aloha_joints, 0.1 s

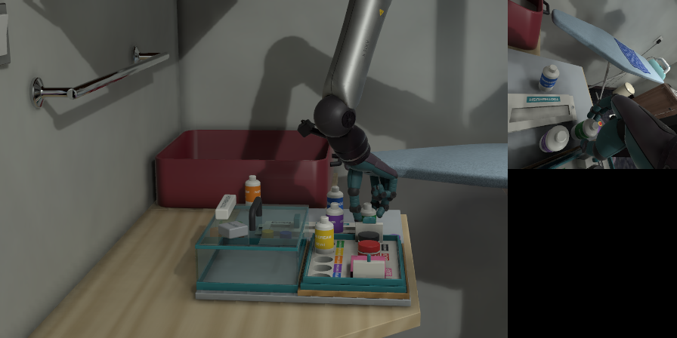R joints -6 70 16 96 125 -57 -5, 430 27 77, 0 1 -100, -36 -93 -1, 39, tips 15 19 124, 24 73 126, 6 73 125, -10 40 66, -21 39 60. Torso joints 857. Base. Camera -86 1557 541, 44 -87 -23, -90 -44 -2
[-0.101, 1.218, 0.279, 1.683, 2.174, -0.995, -0.092, 0.41, 0.015, 0.019, 0.124, 0.024, 0.073, 0.126, 0.006, 0.073, 0.125, -0.010, 0.040, 0.066, -0.021, 0.039, 0.060, 0.857, 0.000, 0.000, 0.000]

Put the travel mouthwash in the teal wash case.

[-0.101, 1.224, 0.277, 1.678, 2.171, -0.992, -0.090, 0.32, 0.015, 0.023, 0.124, 0.024, 0.067, 0.126, 0.006, 0.068, 0.125, -0.010, 0.040, 0.065, -0.021, 0.039, 0.060, 0.857, 0.000, 0.000, 0.000]
